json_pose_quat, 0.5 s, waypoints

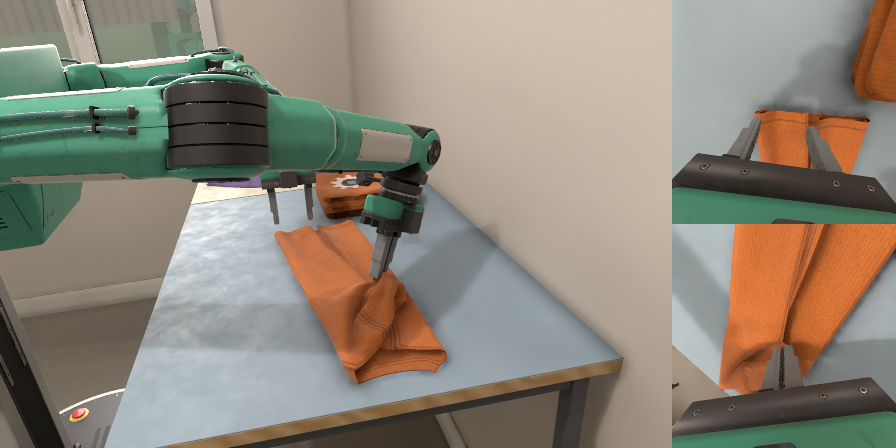R 649 -237 40, -38 -18 -91, 74 53 -41, 3. L 544 33 53, -1 0 -100, 100 -7 -1, 61. Base. Camera 461 -898 428, 17 90 -40, 97 -22 -9
{"right": {"position": [0.649, -0.237, 0.040], "rotation": [0.127, -0.453, -0.865, 0.173], "gripper": 0.003}, "left": {"position": [0.544, 0.033, 0.053], "rotation": [0.003, -0.730, -0.683, 0.002], "gripper": 0.061}, "base": [0.000, 0.000, 0.000]}

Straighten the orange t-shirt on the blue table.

{"right": {"position": [0.635, -0.239, 0.045], "rotation": [0.127, -0.454, -0.865, 0.173], "gripper": 0.005}}
